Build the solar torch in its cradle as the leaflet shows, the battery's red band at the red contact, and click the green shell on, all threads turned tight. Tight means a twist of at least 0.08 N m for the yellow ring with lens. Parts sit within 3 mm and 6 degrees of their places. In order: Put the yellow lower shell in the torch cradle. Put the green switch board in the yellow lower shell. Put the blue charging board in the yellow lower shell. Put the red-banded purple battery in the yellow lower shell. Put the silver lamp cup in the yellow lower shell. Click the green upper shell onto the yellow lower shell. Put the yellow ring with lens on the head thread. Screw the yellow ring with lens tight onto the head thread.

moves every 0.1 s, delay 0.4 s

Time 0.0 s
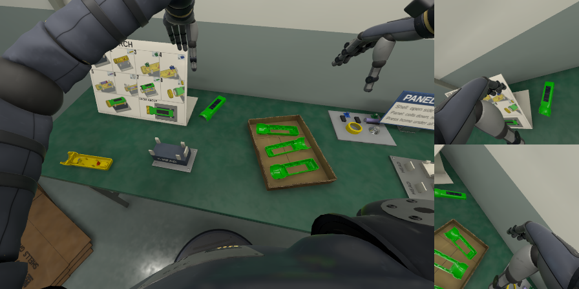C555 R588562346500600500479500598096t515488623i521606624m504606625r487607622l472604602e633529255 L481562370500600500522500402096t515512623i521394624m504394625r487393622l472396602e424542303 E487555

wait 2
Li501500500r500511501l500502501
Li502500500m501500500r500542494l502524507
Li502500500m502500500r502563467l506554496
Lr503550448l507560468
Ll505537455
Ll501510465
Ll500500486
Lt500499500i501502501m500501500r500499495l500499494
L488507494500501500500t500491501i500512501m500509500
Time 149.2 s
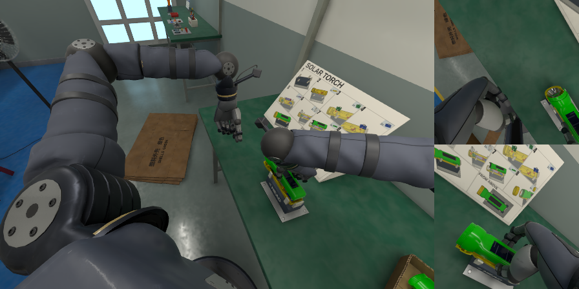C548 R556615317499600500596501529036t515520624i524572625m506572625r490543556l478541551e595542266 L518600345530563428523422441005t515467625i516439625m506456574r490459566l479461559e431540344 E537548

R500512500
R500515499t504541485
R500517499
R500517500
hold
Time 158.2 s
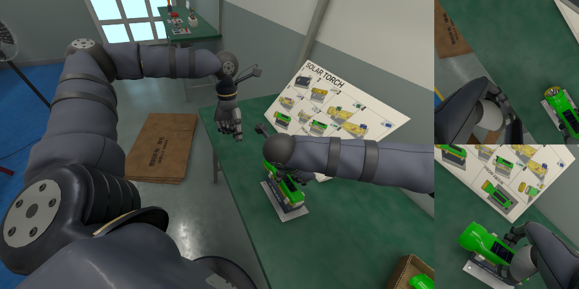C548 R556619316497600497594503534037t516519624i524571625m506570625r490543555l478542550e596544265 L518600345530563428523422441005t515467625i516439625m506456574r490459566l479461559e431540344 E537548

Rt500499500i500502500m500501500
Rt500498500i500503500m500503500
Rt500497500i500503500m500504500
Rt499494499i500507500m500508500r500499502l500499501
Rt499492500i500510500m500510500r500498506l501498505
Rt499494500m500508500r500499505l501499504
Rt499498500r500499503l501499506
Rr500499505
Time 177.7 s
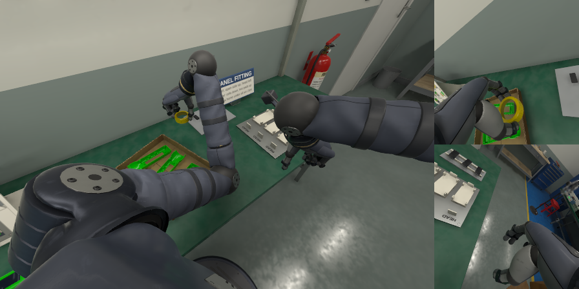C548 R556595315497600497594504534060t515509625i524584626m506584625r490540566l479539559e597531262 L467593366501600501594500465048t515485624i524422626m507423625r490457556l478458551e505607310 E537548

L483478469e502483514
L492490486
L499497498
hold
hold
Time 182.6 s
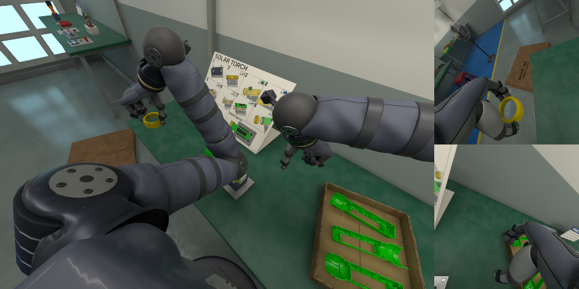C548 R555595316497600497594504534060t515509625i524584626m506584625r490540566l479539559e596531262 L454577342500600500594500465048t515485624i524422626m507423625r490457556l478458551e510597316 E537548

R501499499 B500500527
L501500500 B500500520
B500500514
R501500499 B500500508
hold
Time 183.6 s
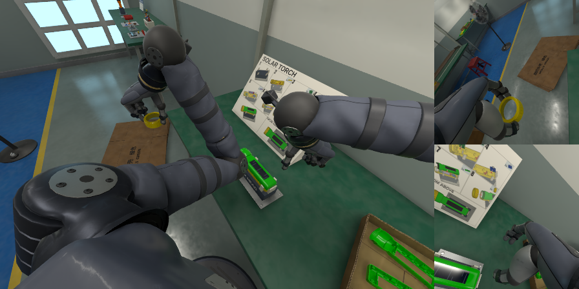C548 R556595315497600497594503534060t515509625i524584626m506584625r490540566l479539559e597531261 L454577343500600500594500465048t515485624i524422626m507423625r490457556l478458551e510597315 E537548

L525490546504521508500e486507508
L524490546504521508500e483505511
L524490545504522508500e480504514
L524490545504522507500e483501513
L524490545504522507500e491497509
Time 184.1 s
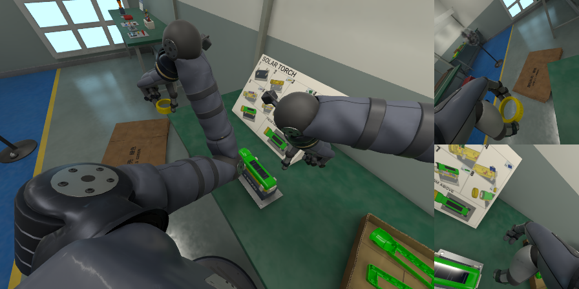C548 R556595315497600497594504534060t515509625i524584626m506584625r490540566l479539559e597531261 L462573358491599505582510444048t515485624i524422626m507423625r490457556l478458551e508599316 E537548

R500500500 L523490545504522507500
L523490545504522508500e493494510
L523490545505521508500e490494512
L523490545505521507500
L523489545504522507500
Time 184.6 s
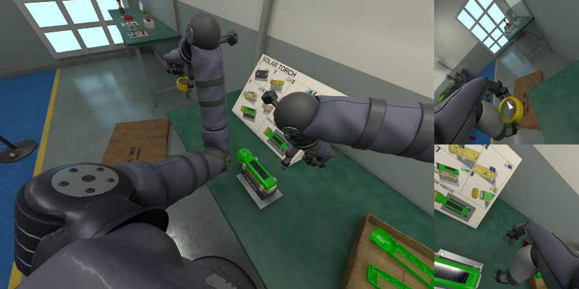C548 R556595315497600497594503534060t515509625i524584626m506584625r490540566l479539559e597531261 L475568382481597516552524418048t515485624i524422626m507423625r490457556l478458551e500600322 E537548

L522490542504521507500e483490516
L514493527503513505500e482496513
L504498510
hold
L500499499501501499500
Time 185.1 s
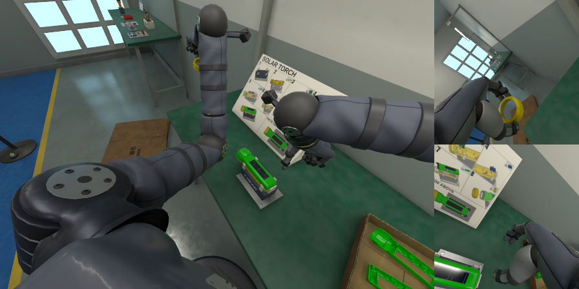C548 R556594315497600497594504534060t515509625i524584626m506584625r490540566l479539559e597531261 L487562407476592531512534407048t515485624i524422626m507423625r490457556l478458551e496594329 E537548

hold
hold
hold
hold
hold
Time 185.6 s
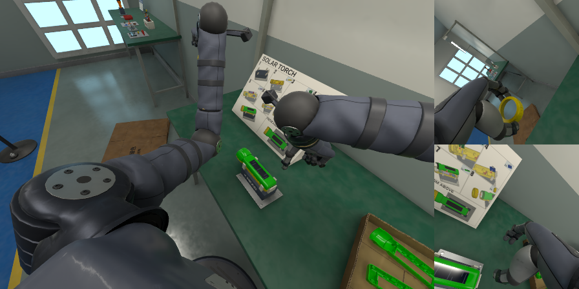C548 R556594315497600497594504534060t515509625i524584626m506584625r490540566l479539559e597531262 L489561412477591534504536407048t515485624i524422626m507423625r490457556l478458551e492593332 E537548

L500500499
hold
hold
L500500500
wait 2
L501499500
L503498501499501500500e496497503
L505497502498503500500e493495506
L506496503498504500500e492493508
L508495503497504499500e491492509
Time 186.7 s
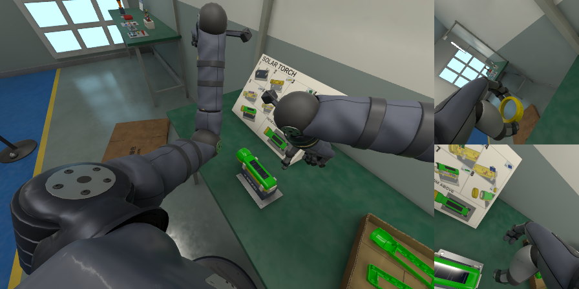C548 R556594315497600497594504534060t515509625i524584626m506584625r490540566l479539559e597531261 L489562412477591535504536407048t515485624i524422626m507423625r490457556l478458551e492593332 E537548

L511494503496505499500e490489510
L512494502496506500500e488488511
L513494502495507500500e486486512
L515496501494508499500e485485512
L516497500493508499500e485484512
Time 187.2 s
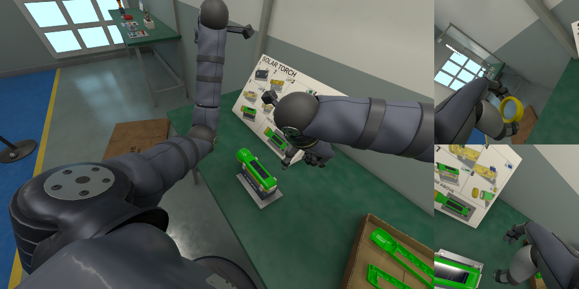C548 R556595315497600497594504534060t515509625i524584626m506584625r490540566l479539559e597531261 L492560413479592532499533406048t515485624i524422626m507423625r490457556l478458551e489591335 E537548

L517499498492509500500t500487498m500507498e484484511
L517500497491509501500e484482511
L517503495490509501500e483482510
L517507493488508501500e482482509
L515508491487507501500e483479509
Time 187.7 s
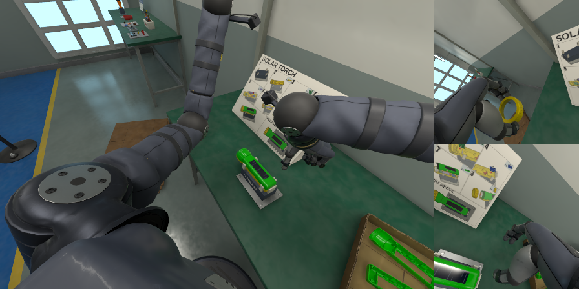C548 R556595315497600497594504534060t515509625i524584626m506584625r490540566l479539559e597531261 L500558413483595525487523404048t515485624i524422626m507423625r490457556l478458551e481583341 E537548

L512508491489505501500e481480508
L509508492490504501500e478480507
L507510491490503502500e478479506
L506511490489503502500e482478505
L506513488487502503500e485478503
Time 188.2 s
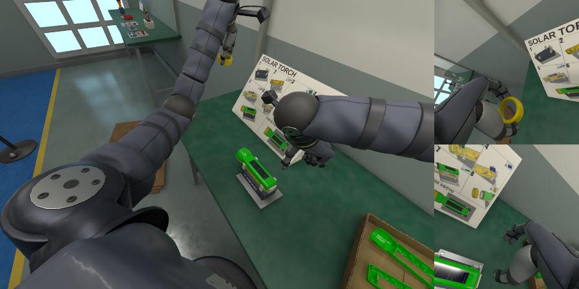C548 R556594315497600497594504534060t515509625i524584626m506584625r490540566l479539559e597531261 L509561410482598508472503404048t515486624i524423625m507423625r490457556l478458551e472573346 E537548

L505516486485501503500e488479502
L503518484483500503500e492479502
Re500500500 L501520481481499504500e494480501
Re500500500 L497525476476496505500e497483500
Re500500500 L493528472473492505500e498488500
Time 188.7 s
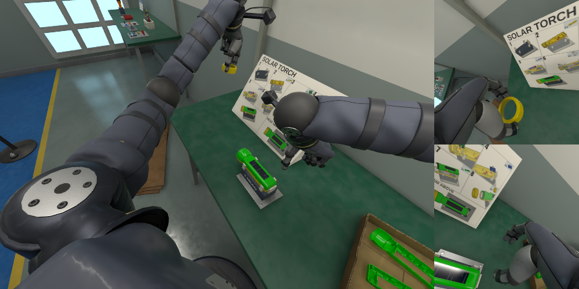C548 R556595315497600497594504534060t515509625i524584626m506584625r490540566l479539559e597531261 L513567404477597489467482407048t515486624i524423625m507423625r490457556l478458551e463562349 E537548

Re500500500 L491526471474490505500e494491500
Re500500500 L488523472476490503500e489493500
L485520471476488502500e484497499
L482519469476486501500e478502499
L477519465475483499500e465509497
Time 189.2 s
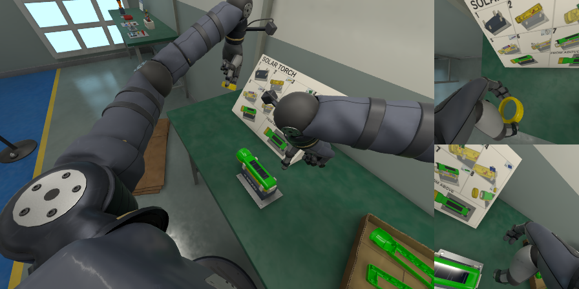C548 R556595315497600497594504534060t515509625i524584626m506584625r490540566l479539559e597531262 L512578391471582451476444420048t515486624i524423625m507423625r490457556l478458551e459553350 E537548

L472518461474480497500e452515494
L470513461476479496500e446521488
L473506465481481496500e450525485
L478500472486485496500e458522484
L484499479491489496500e467517485
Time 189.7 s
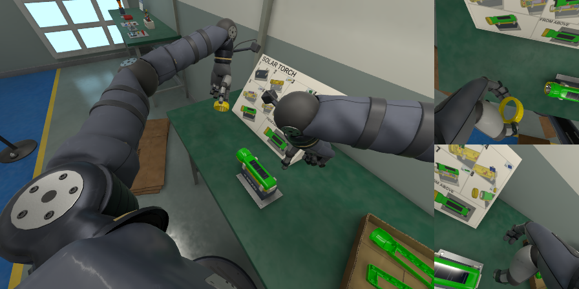C548 R556595315497600497594504534060t515509625i524584626m506584625r490540566l479539559e597531261 L503589373486551415494414449048t515486624i524423625m507423625r490457556l478458551e448553349 E537548

L488498485494492497500e476516487
L491497489495493498500e482513489
L492498491495494498500e486514490
L491497491496494498500t502486499e486512490
L489496490496494498500e482505488
